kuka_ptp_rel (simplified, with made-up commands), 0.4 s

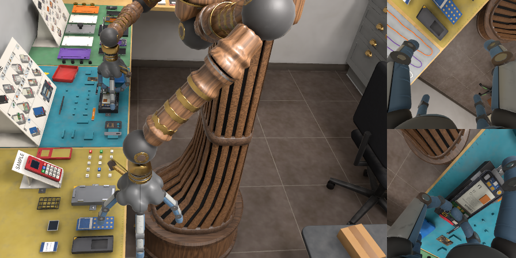R joints 67 58 -120 134 49 -94 74, 391 -176 855, -3 0 -100, 100 0 -3, 3, tips 0 -11 164, 139 0 163, 0 11 164, -140 0 160. L joints 107 124 -133 122 -75 39 -95, 262 686 1020, 0 0 -100, 0 -100 0, 195, tips 0 110 179, 110 0 179, 0 -110 179, -110 0 179. Torso joints 415. Base. Camera 255 1367 1937, -13 -76 -64, -99 9 9

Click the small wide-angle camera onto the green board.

R: PTP_REL {A1 0.02, A2 -0.02, A3 -0.10, A4 -0.07, A5 -0.09, A6 0.08, A7 -0.02}
R: GRIP(6.9)
R: SET_thumb({thumb_x 0.0, thumb_y -10.0, thumb_z 6.2})
R: SET_middle({middle_x 0.0, middle_y 14.0, middle_z 9.1})
